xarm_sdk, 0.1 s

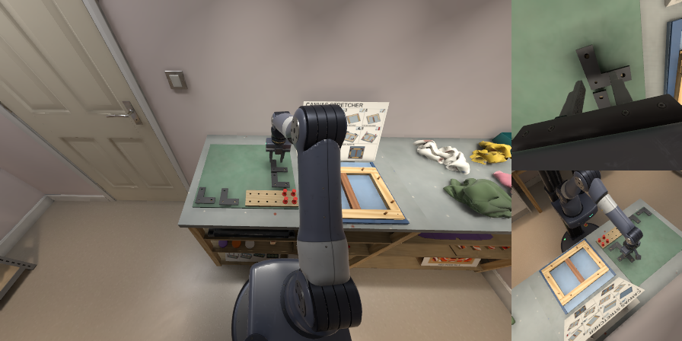R 619 67 71, 0 0 -100, 1 -100 0, 42. Base. Camera 20 156 682, 65 1 -76, 2 -100 0
arm.set_servo_cartesian([618.7, 67.2, 70.9, -179.8, -0.1, 0.3])
arm.set_gripper_position(322)
base.move(0.0, 0.0, 0.0)

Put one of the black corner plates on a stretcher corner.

arm.set_servo_cartesian([629.5, 77.0, 59.0, -179.7, -0.4, 0.3])
base.move(0.1, 0.1, 0.0)
